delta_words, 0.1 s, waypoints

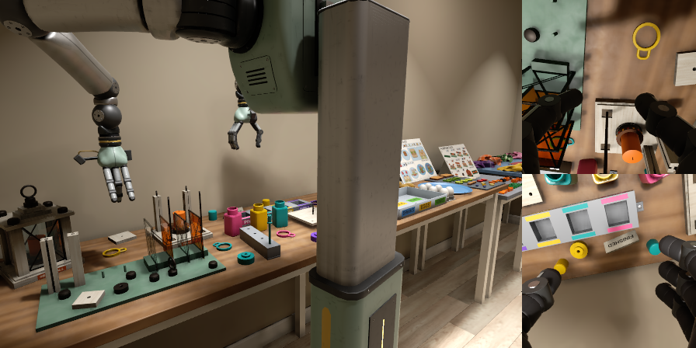R -60 97 1179, 0 100 0, -90 0 -43, 84, tips 0 -51 145, 23 49 147, 0 51 147, -23 49 147. L -442 214 859, 1 100 -1, -59 1 80, 45, tips 0 32 145, 23 -102 130, 0 -30 147, -23 -96 135. Base. Camera 426, 0 18 98, 100 2 0

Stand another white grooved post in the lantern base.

R down 1 tipleft 1 open 1t500500500i500500500r500500500 L left 8 down 1 near 32 tipnear 1 ccw 2t500502499i500500500m500499499r500496496 B500500500
